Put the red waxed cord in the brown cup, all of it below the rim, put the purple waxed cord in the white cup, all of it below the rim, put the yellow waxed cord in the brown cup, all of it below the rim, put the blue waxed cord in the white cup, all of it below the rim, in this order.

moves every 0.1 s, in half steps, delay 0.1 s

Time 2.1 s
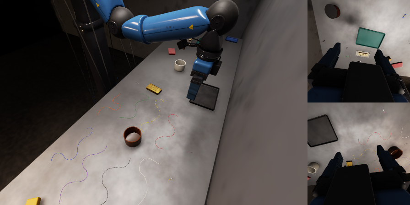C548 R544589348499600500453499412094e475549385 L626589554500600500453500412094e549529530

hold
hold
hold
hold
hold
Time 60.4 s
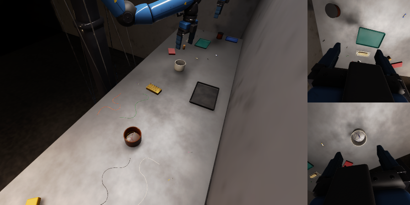C548 R549599450500600500423500436093e474554427 L625589554500600500453500412094e549529531

done
